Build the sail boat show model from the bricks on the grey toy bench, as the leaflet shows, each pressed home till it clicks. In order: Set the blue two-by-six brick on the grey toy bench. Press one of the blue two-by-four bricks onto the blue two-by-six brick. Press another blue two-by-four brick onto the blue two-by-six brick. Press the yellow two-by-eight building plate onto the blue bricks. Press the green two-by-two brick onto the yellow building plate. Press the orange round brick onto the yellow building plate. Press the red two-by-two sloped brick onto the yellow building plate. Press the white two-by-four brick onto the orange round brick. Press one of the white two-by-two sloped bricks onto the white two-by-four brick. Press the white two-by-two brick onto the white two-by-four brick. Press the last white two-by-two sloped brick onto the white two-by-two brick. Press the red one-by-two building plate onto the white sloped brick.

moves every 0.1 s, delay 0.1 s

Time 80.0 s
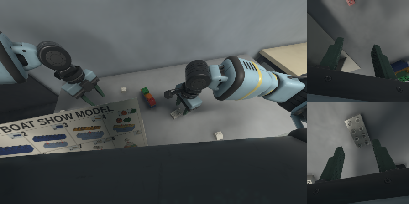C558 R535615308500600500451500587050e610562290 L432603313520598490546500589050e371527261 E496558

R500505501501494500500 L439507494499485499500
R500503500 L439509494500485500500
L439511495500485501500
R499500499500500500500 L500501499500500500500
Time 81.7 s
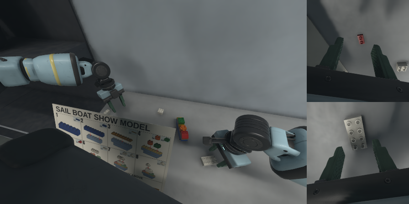C543 R570622277500600500495500600050e624567222 L465610345517597482575500567050e392538316 E527543

E595455
E560472
hold
hold
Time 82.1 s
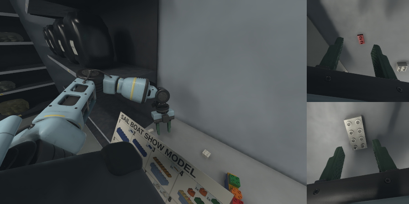C530 R584627240500600500541500591050e607572166 L522615348506597477597500525050e444542355 E555531

R499500501
hold
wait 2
E499500
E487505
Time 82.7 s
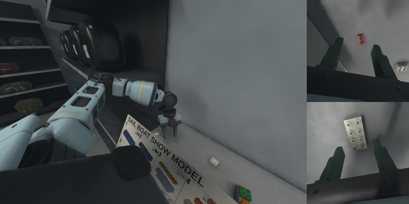C530 R584627238500600500543500590050e606572163 L525615347506597476597500523050e447543356 E556530

E462516
E428530
E396543
E373552
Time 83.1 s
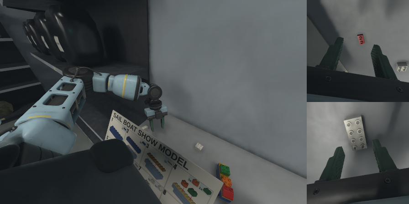C536 R579625259500600500519500598050e619570192 L494613350512597479588500547050e416540339 E541536

E363557
E366555
E384548
E413536
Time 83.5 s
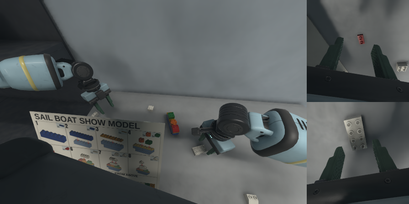C550 R550620298500600500462500593050e620565264 L429608327522597489548500588050e370535276 E508550

E449521
hold
hold
hold
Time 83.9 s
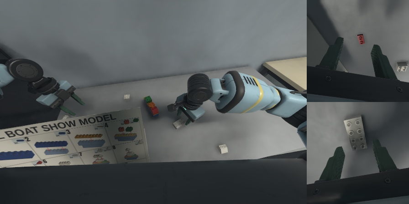C554 R537618307500600500446500584050e612563285 L413606314523597493532500595050e364534253 E498554

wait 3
B500499500
B501494500
B501487500
B501481499
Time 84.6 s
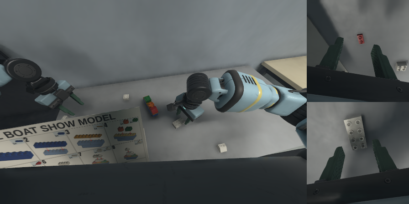C554 R537618307500600500446500584050e613564286 L413606314523597493532499595050e365534253 E498554

L500499501
hold
hold
hold
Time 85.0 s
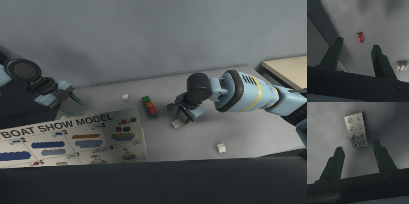C554 R537618307500600500446500584050e612563286 L413606314523597493532499595050e365534253 E498554

hold
hold
L500500500
hold
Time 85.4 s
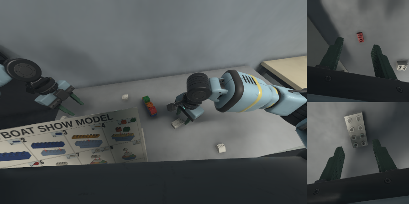C554 R537618307500600500446500584050e612563286 L413606314523597493532500595050e364534253 E498554

hold
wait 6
R495504498 L507498501501504501500
R491509496 L514496502502508503500
R490516496500501500500 L522494504503512505500
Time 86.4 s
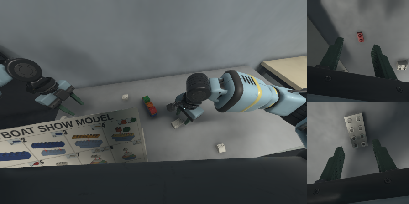C554 R536619306500600500446500584050e611565286 L415606314522597493536499593050e366533255 E498554

R492521496 L528492506504516506500
R495521497 L534490507504519507500
R498516499 L536489507505521507500e523485529
R500509500500500500500 L534490506505520507500e523485526
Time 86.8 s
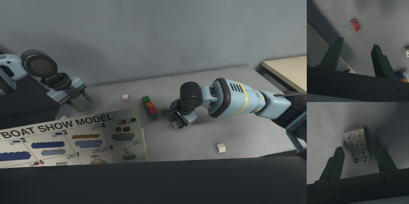C554 R533628305500600500447500585050e608569286 L428602317511599494559498581050e374528266 E498554

R500504500 L530492506504517506500e522488523
R500502500 L523494504503513505500e518490517
R500501500 L516495503502509503500
L510497502501505502500
